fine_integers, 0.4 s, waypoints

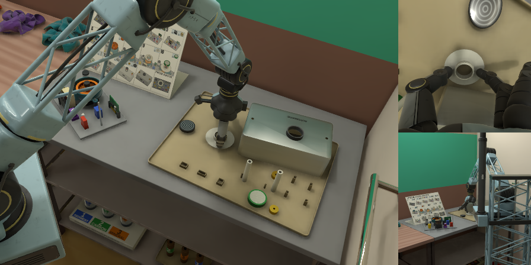R 745 182 886, 0 0 -100, 55 84 0, 53, tips 0 -40 176, 30 125 157, 0 37 178, -30 122 159. Base. Camera 196 -561 1823, 37 59 -72, 89 -44 9
74531,18161,88648,-9019,-30091,29,5345,0,-3963,17603,3034,12461,15712,0,3712,17803,-3034,12229,15918,0,0,0

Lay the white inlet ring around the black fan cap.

74523,18163,88618,-9021,-30089,46,2875,0,-3120,17608,3034,12459,15724,0,2840,17801,-3034,12487,15663,5,0,-3
